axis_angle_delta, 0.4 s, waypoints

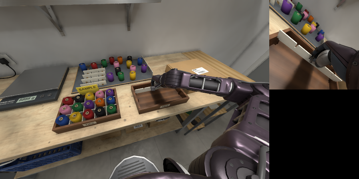R 470 -244 64, 15 -4 -99, 99 -3 15, 0, tips 12 34 103, 20 43 105, 5 44 105, -9 36 47, -18 35 43. Base. Camera 127 -25 459, 66 -18 -73, -27 -96 0

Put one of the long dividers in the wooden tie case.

position: 0.0 -0.1 -0.3; rotation: 0.94 -0.32 0.14 0.2; thumb: 0.5 2.8 -1.6; index: -0.5 -1.5 -0.8; middle: -0.1 -1.4 -0.9; ring: 0.0 0.0 0.0; little: 0.1 -0.1 0.1
